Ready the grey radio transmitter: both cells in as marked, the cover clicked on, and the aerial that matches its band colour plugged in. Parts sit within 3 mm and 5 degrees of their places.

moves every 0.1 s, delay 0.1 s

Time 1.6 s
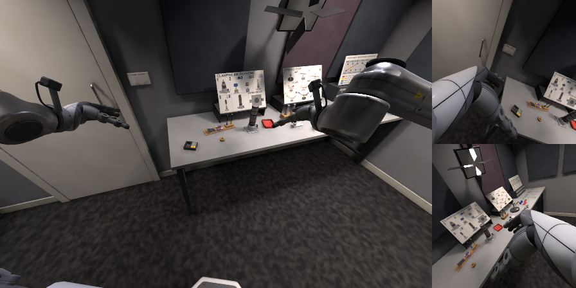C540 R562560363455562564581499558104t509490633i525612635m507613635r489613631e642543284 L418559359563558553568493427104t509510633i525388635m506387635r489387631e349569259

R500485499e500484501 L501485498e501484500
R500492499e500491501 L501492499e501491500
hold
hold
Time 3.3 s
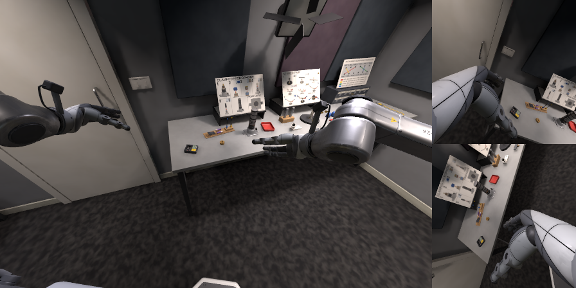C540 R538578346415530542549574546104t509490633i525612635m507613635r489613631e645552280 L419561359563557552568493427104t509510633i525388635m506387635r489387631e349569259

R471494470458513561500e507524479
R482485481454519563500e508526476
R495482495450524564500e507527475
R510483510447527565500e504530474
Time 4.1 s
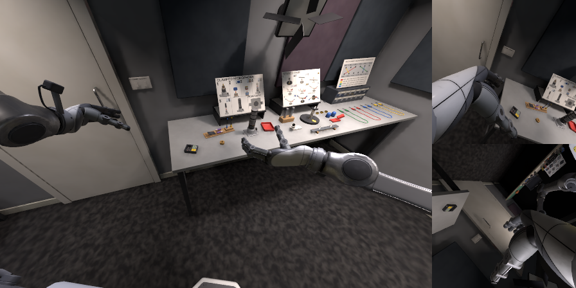C540 R541572349470498595405513471104t509490633i525612635m506613635r489613631e650570262 L419561359563557552568493427104t509510633i525388635m506387635r489387631e349569259

R568550527454540552500
R570561518459541547500e500519473
R567566506464541540500e500514476
R561566496469538534500e500511479
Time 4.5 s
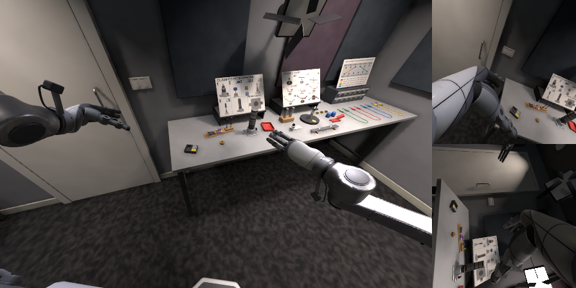C540 R570595359506552585423448537104t509490633i525612635m506613635r489613631e650578250 L419561359563557552568493427104t509510633i525388635m506387635r489387631e349569259

R554563488473535527500e500509482
R544554484478530521500e499507486
R534543483483524515500e499505489
R524531485488518509500e499504493
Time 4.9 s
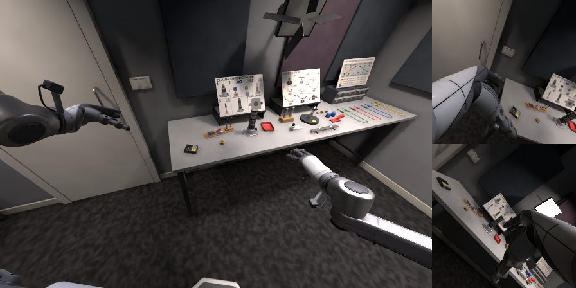C540 R590621354512582555471449581104t509490633i525612635m506613635r489613631e651581241 L419561359563558553568493427104t509510633i525388635m506387635r489387631e349569259

R514518490493511505500e500502497
R506507495e500501500
hold
hold
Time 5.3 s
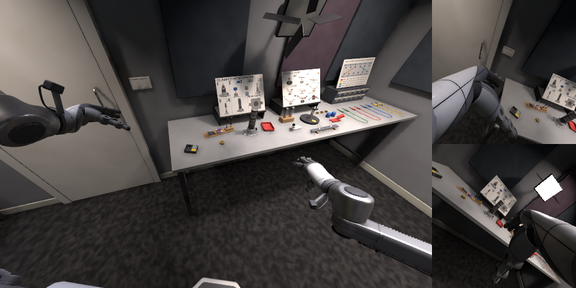C540 R595627350513588546486455588104t509490633i525612635m506613635r489613631e651582239 L419561359563558553568493427104t509510633i525388635m506387635r489387631e349569259

hold
hold
hold
R500499498
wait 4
L504500498499500497500
L509502498498501492500e501500502
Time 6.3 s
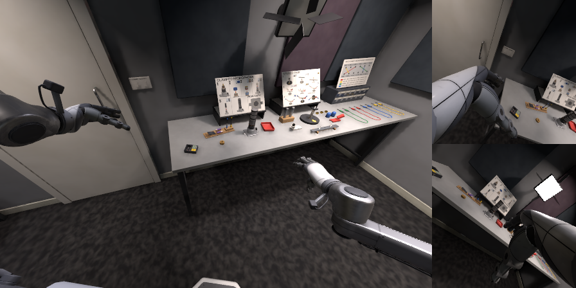C540 R595627350513588546486455588104t509490633i525612635m506613635r489613631e651582239 L419561359563557552568493427104t509510633i525388635m506387635r489387631e349569259

R501499499 L515504497497501486500e500498499
L520505495495500481500e498496497
L525506493492500475500e499496499
L528507493489499469500e499496499
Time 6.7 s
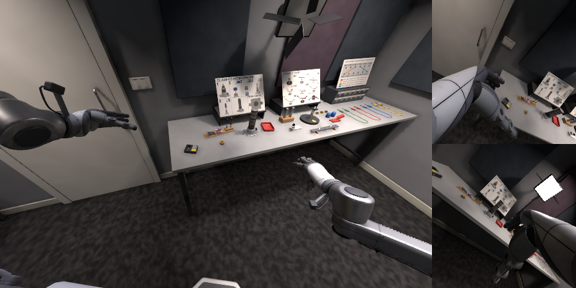C540 R595627350513588546485455588104t509490633i525612635m506613635r489613631e651582239 L426563358574545549564474427104t509510633i525388635m506387635r489387631e349569259

R500499499 L530508493485498463500e499495499
L529507492480496457500e499494498
L526507492476493453500e498494496
L522506493472489450500e498494496
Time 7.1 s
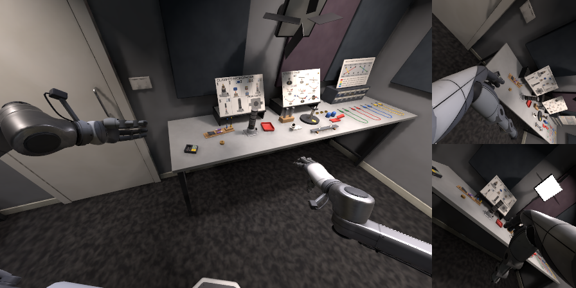C540 R595627350513588546486455588104t509490633i525612635m506613635r489613631e651582239 L439564356588511547540429442104t509510633i525388635m506387635r489387631e348566258

L516508496467486448500e498494497
L509510500462484445500e498492497
L502514504459480444500e499493498
L493519508457477444500e498494495
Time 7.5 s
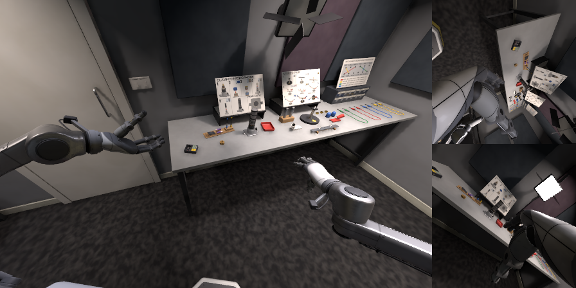C540 R595627350513588546486455588104t509490633i525612635m506613635r489613631e651582239 L444567356569477569480403488104t509510633i525388635m506387635r489387631e347563257

L486525510455474444500e498495495
L479531511454471445500e499494497
L474538510455469446500
L468542508458467448500
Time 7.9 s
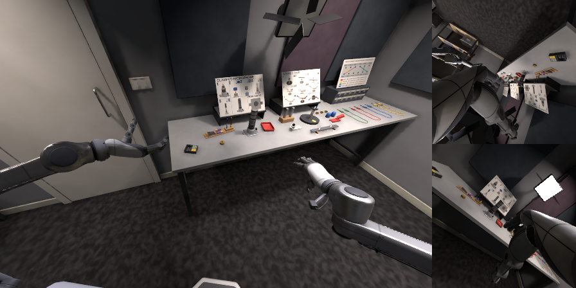C540 R595627350513588546486455588104t509490633i525612635m506613635r489613631e651582239 L435579362520496598414451516104t509510633i525388635m506387635r489387631e347559255

L464546506461465451500
L462548502464464455500e499490498
L461548498468464460500e499488499
L460546494473464464500e499489498
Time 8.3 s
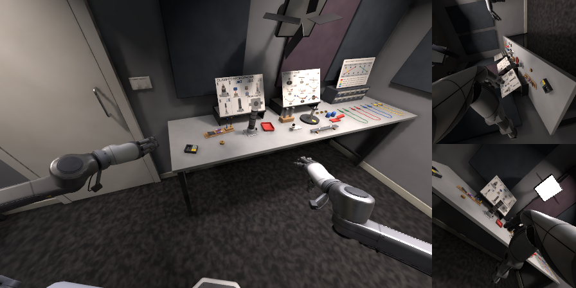C540 R595627350513588546485455588104t509490633i525612635m506613635r489613631e651582239 L419600364487548587405518476104t509510633i525388635m506387635r489387631e346558253

L461544490477465469500e499490498
L464539488481468474500e499492498
L468533487486472479500e500494500
L473527488489476484500e500495501
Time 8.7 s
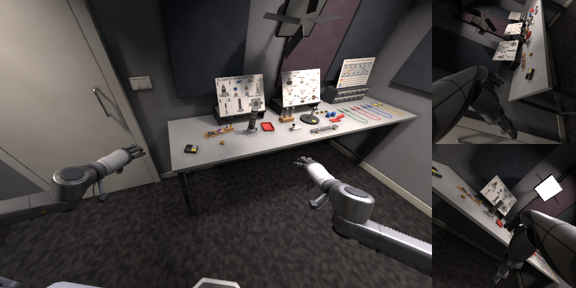C540 R595627350513588546486455588104t509490633i525612635m506613635r489613631e651582239 L404619360481579558441538429104t509510633i525388635m506387635r489387631e346554252

L478519490492482489500e500496501
L485514491495488493500e500499501
L492505495498493497500
L498501497499497499500
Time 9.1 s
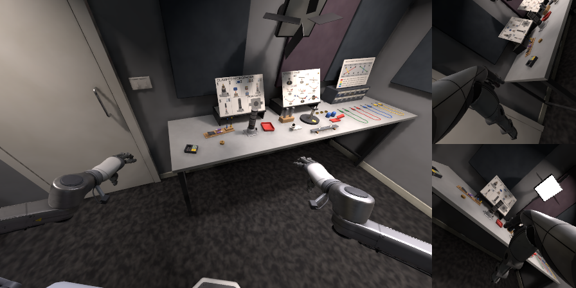C540 R595627350513588546486455588104t509490633i525612635m506613635r489613631e651582239 L395628356482588545466537414104t509510633i525388635m506387635r489387631e346553251

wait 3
L500499499
hold
L500498498
hold
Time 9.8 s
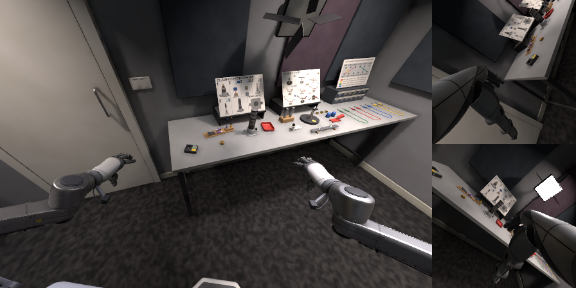C540 R595627350513588546485455588104t509490633i525612635m506613635r489613631e651582239 L395628355482588544467537413104t509510633i525388635m506387635r489387631e346552252

hold
hold
hold
B506498502
B514494504
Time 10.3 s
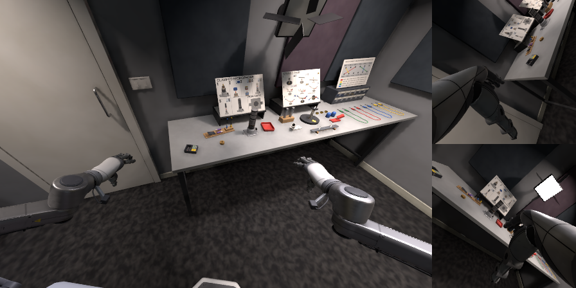C540 R595627350513588546485455588104t509490633i525612635m506613635r489613631e651582239 L395628355482588544467537413104t509510633i525388635m506387635r489387631e346552251

B523490507
B531487510
B540485513
B547482515
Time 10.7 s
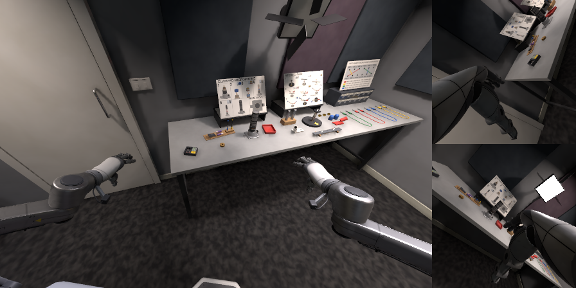C540 R595627350513587547485455588104t509490633i525612635m506613635r489613631e651582240 L395628356482588544467537413104t509510633i525388635m506387635r489387631e346552253

B553479517
B558477518
B562476519
B565475520
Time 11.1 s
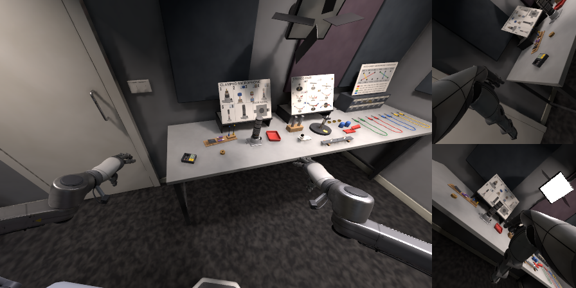C540 R595627350513588547485455588104t509490633i525612635m506613635r489613631e651582240 L395628356482588544467537413104t509510633i525388635m506387635r489387631e346552252

B566475521
B566475521
B565475521
B563476520
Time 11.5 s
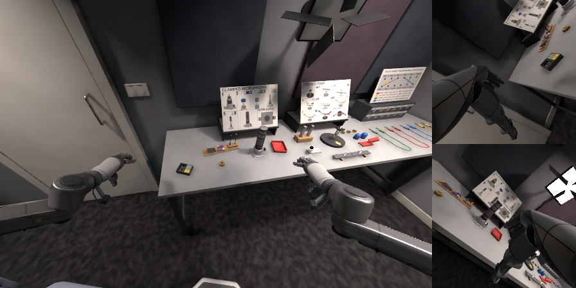C540 R595627350513588546486455588104t509490633i525612635m506613635r489613631e651582239 L395628355481588544467537413104t509510633i525388635m506387635r489387631e346552251

B559477519
B553479517
B547481515
B540484512
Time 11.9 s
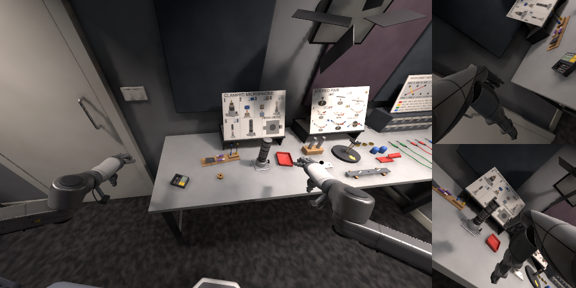C540 R595628349513588546486456588104t509490633i525612635m506613635r489613631e650582238 L395628355481588544467536413104t509510633i525388635m506387635r489387631e345552250

B533487510
B524491508
B515494505
hold
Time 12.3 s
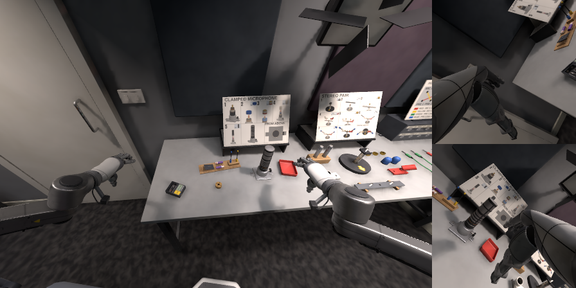C540 R595628349513588546486456588104t509490633i525612635m506613635r489613631e650582238 L395628354481588544467536413104t509510633i525388635m506387635r489387631e345552250

hold
hold
hold
hold
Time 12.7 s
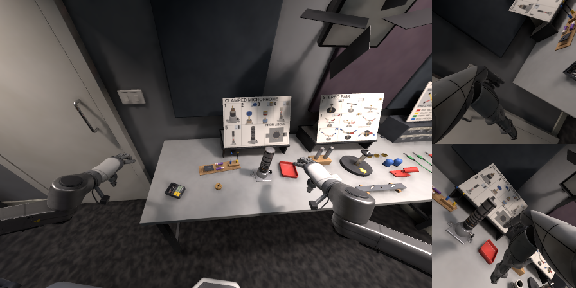C540 R595627350513587547485455588104t509490633i525612635m506613635r489613631e651582239 L395627355482588544467537413104t509510633i525388635m506387635r489387631e346552252

hold
hold
hold
hold
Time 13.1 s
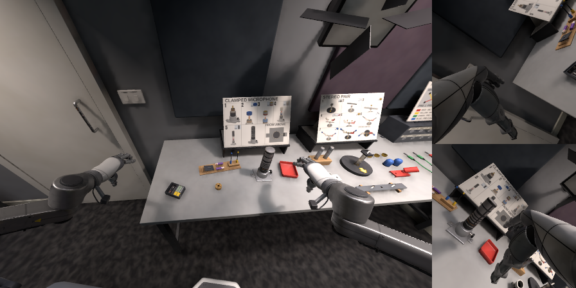C540 R595627350513588546486455588104t509490633i525612635m506613635r489613631e651582239 L395628355481588544467537413104t509510633i525388635m506387635r489387631e346552251

hold
hold
Li499500500m500502500
Li497500500m499521498r499511501
Li494500500m499547484r499545493
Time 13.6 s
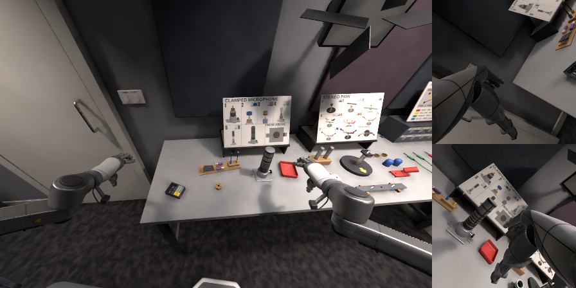C540 R595627350513588546485455588104t509490633i525612635m506613635r489613631e651582239 L395628355482588544467537413104t509510633i525388635m506388635r489387631e346552251

Li493500500m500557458r500562468
Lm501539455r501551444
Lm501515470r502522452
Lm501503489
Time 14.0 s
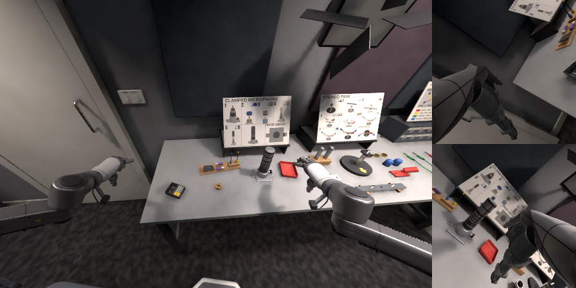C540 R595627350513588546485455588104t509490633i525612635m506613635r489613631e651582239 L395628355482588544467537413075t509510633i517388635m506450596r488453597e346552251

Lm500501493r500499492
Lm500500495
Ri499500500m500498500
Ri497500500m499479498r499489501
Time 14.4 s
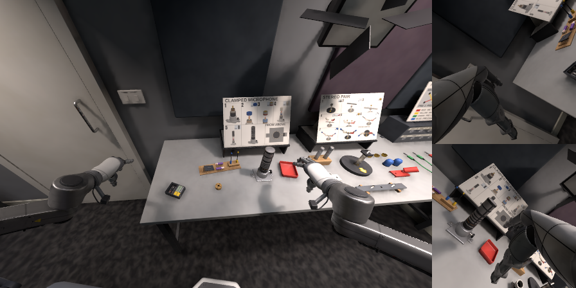C540 R595627350513588546485455588104t509490633i525612635m506613635r489613631e651582239 L395628355482588544467537413073t509510633i517389635m506453581r489456571e346552251

Ri494500500m499453484r499455493
Ri493500500m500443458r500438468
Rm501461455r501449444
Rm501485470r502478452
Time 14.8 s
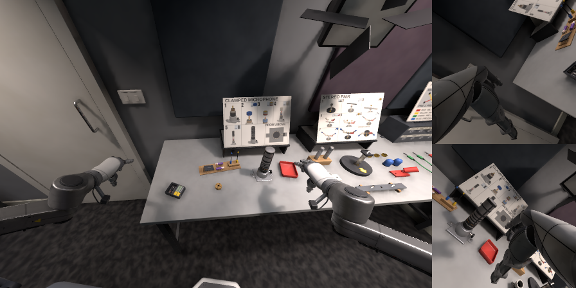C540 R595627350513588546486455588081t509490633i519612634m505562615r487565620e651582239 L395628355482588544467537413073t509510633i517389635m506453581r489456571e346552251

Rm501497489
Rm500499493r500501492
Rt500502501i499499500m500500495 Lt500498501i499501500
Rt501506501i500496501 L502499499t501494501i500504501
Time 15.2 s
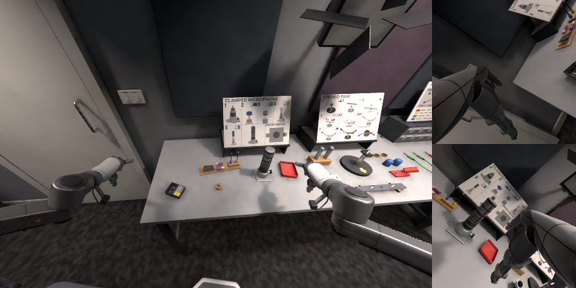C540 R595627350513588546486455588073t509490633i517611635m507547584r489543572e651582239 L395628355482588544467537413073t509510633i517389635m506453581r489456571e346552251

Rt502509500i500494500 L504500500t502491500i500506500
Rt502510500i500493499 L511501504499499498500t502490500i500507499
Ri500493499 L519502507498498497500i500507499
Rt501505499i500493499 L530503511497497496500t501495499i500507499
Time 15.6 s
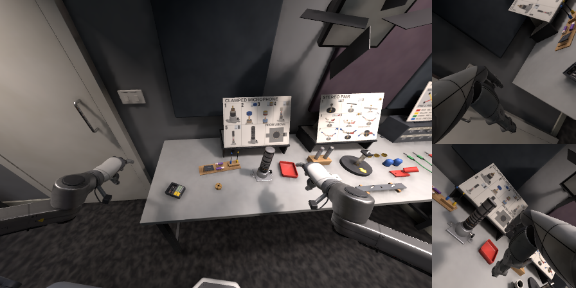C540 R595627350513588546485455588058t510500634i516601636m506547581r489544571e651582239 L397628356482588543468536413058t510500634i516399636m506453581r489456571e346554253

Rt501507500i500491500 L540505515496496495500t501493500i500509500
Rt502509500i500490500 L547506518496496494500t502491500i500510500
Rt502510500i500490500 L551506519496496493500t502490500i500510500e518544539
Rt502510500i500490500 L552506519496495492500t502490500i500510500e523543541
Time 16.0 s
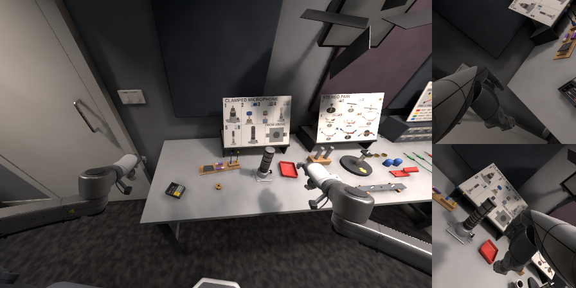C540 R595627350513588546486455588044t512508634i516590635m506547581r489544571e651582239 L412631362487592538475534409044t512492634i516410635m506453581r489456571e349568263

Rt502511500i500490500 L552506519496495492500t502489500i500510500
Rt502509500i500489500 L552507519496495492500t502491500i500511500
Rt501507500i500489500 L552507519496495492500t501493500i500511500
Rt501507500i500490500 L552507519497495492500t501493501i500504500e538535538
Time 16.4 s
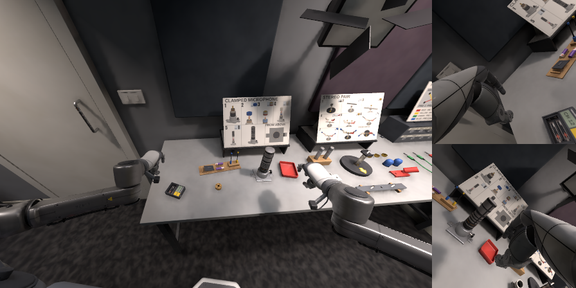C540 R595628350513588546486455588024t514521634i517577635m506547580r489544571e651582239 L434634370495595532485530406025t514479634i517423635m506453580r489456571e360586279

Rt501508501i500496500 L551508519497495492500t501492501i499504500
Rt501509501i500497500 L551508520497495492500t500496499i501507498m500500499
Rt500509498i501488497m500500499r500500499 L550509519497495491500t501482494i503522493m500500497r500500498
Rt500500499i500498500m501500500r501500500 L550509519498495491500t500499500i500499500m500500501r501500500e546526525
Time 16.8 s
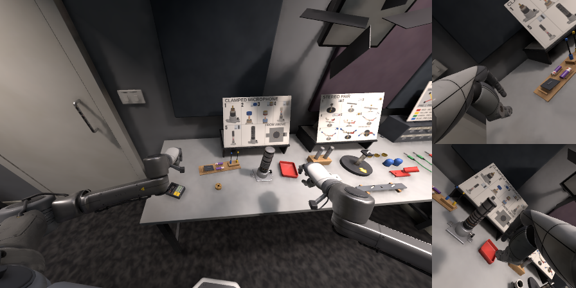C540 R595627350513588546486455588011t515531635i517569636m507547580r489544571e651582239 L456638378503596526495526404012t515470634i517431635m507453580r489456571e377600294

Rt500500501m500500501r500500501 L550510519499494491500t501489498i501506499m500500499r500500499e547522524
Rt501512497i502492497m500500499r500500499 L550511519499494491500t498508503i498489504m500500502r500500501
Rt500499500i500502500m499500500r500500501 L549513519499494491500t499505502m500500501
Rt500502499i499500500r500499500 L547515518499495491500
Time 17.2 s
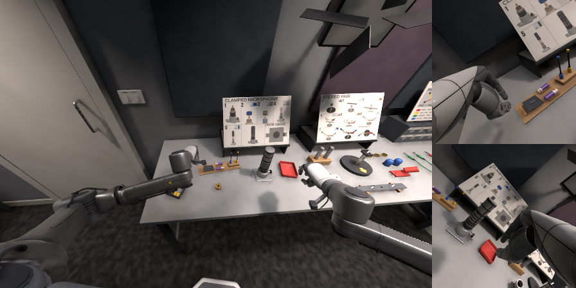C540 R595627350513588546486455588002t516536634i518563634m507547580r489544571e650582238 L477643387514596524506523403000t517462633i518438634m507453579r489456570e396610304

Rt499494502i498507502r500500501 L544517516499495491500e546514511
Ri499504501 L537517514500495492500t500501500
L527517510500496494500
L516514506501497496500
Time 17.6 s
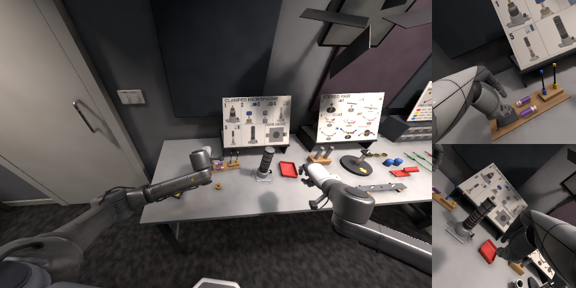C540 R595627349513588546486455588006t516534634i517566635m506547581r489544571e650582238 L496649394523595523516520403010t515468635i516431636m507453581r489456571e414616308

L506509503501498497500
L500505500
hold
L499500499
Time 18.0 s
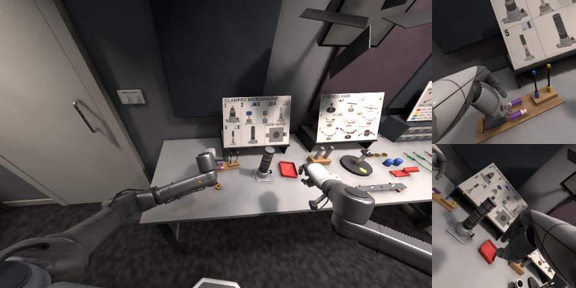C540 R595627349513588546486455588007t516534635i517566635m506547581r489544572e650582238 L501654396526593524520519404011t515469635i516431636m507453581r489456571e420619308

hold
hold
hold
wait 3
R498499499 L498499499
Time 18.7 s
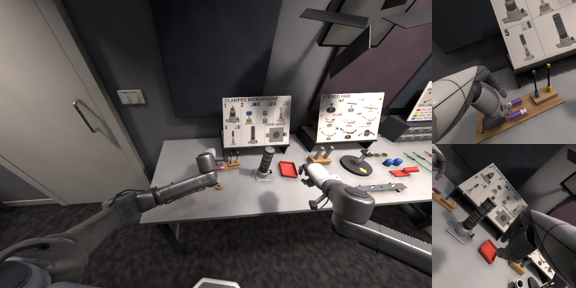C540 R595627349513588546486455588007t516534635i517566635m506547581r489544572e650582238 L501654396526593524520519404011t515469635i516431636m507453581r489456571e420619308

hold
R498498499
hold
hold
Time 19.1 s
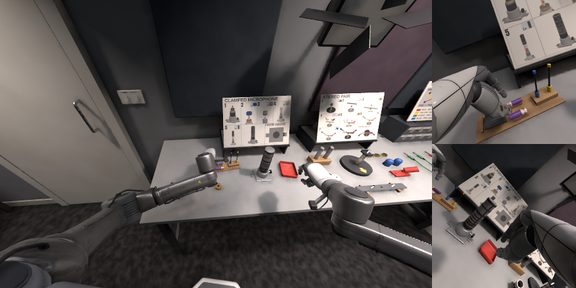C540 R595627349513588546486455588007t516534635i517566635m506547581r489544572e650582238 L500654396526593524520519404011t515469635i516431636m507453581r489456571e420619307

hold
L501500499
L503502498
L506508497500499500500
L508514496
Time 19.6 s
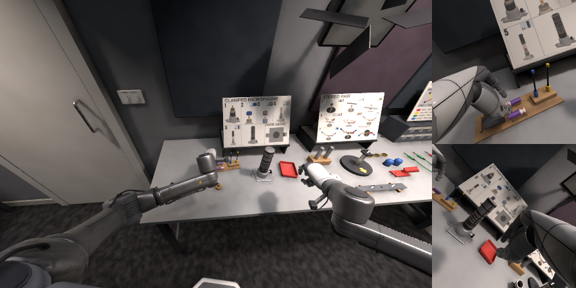C540 R595627349513588546486455588007t516534635i517566635m506547581r489544572e650582239 L502655396526593524520519404011t515469635i516431636m507453581r489456571e420619307

L507519496500499500500e510506497
L504521497e508505497
L501519498e506504496
L500515498e505504496
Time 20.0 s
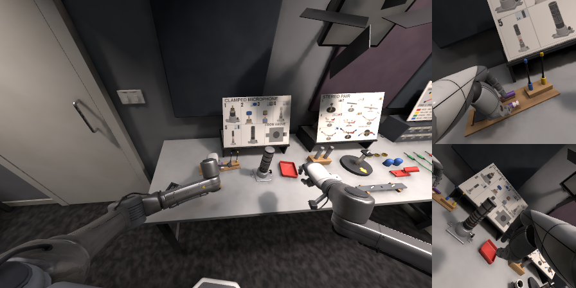C540 R595627349513588546486455588007t516534635i517566635m506547581r489544572e650582239 L504663395526594524521519404011t515469635i516431636m507453581r489456571e424621306

L499510499e504503498
L499506499e503502499
Le502500500
hold
